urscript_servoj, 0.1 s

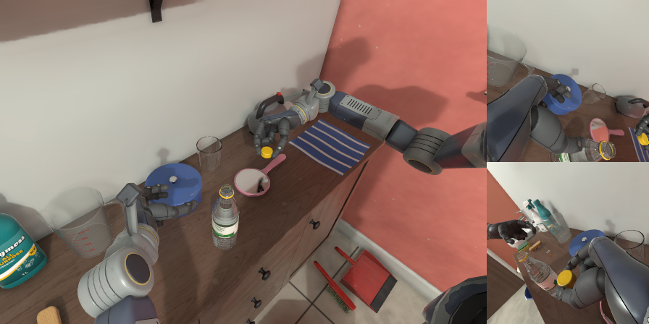R joints 45 46 -58 62 108 -78 -11, 516 -110 195, -46 78 -42, 86 51 0, 14, tips 14 25 124, 15 64 126, 7 45 62, -10 43 56, -22 41 51. L joints 76 49 -87 98 83 -43 48, 524 158 221, 9 -91 -41, -95 -20 24, 68, tips 15 -5 124, 24 -88 126, 6 -88 125, -10 -40 66, -21 -40 59. Torso joints 646. Camera 192 341 696, 47 -53 -70, -70 -71 7
servoj([0.7787, 0.8071, -1.0199, 1.0811, 1.8817, -1.3592, -0.1913]) # right
rq_move(217) # right
set_thumb([0.014, 0.025, 0.124]) # right
set_index([0.015, 0.064, 0.126]) # right
set_middle([0.007, 0.045, 0.062]) # right
set_ring([-0.010, 0.043, 0.056]) # right
set_little([-0.022, 0.041, 0.051]) # right
servoj([1.3315, 0.8598, -1.5249, 1.7118, 1.4549, -0.7483, 0.8405]) # left
rq_move(74) # left
set_thumb([0.015, -0.005, 0.124]) # left
set_index([0.024, -0.088, 0.126]) # left
set_middle([0.006, -0.088, 0.125]) # left
set_ring([-0.010, -0.040, 0.066]) # left
set_little([-0.021, -0.040, 0.059]) # left
set_torso([0.646])

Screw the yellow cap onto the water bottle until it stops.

servoj([0.6785, 0.8570, -1.0078, 1.0661, 1.9042, -1.3487, -0.1549]) # right
rq_move(254) # right
set_thumb([0.016, 0.043, 0.120]) # right
set_index([0.018, 0.046, 0.119]) # right
set_little([-0.021, 0.041, 0.051]) # right
servoj([1.4122, 0.7130, -1.5394, 1.6624, 1.6656, -0.7903, 0.5028]) # left
set_ring([-0.010, -0.040, 0.065]) # left
set_little([-0.021, -0.040, 0.060]) # left
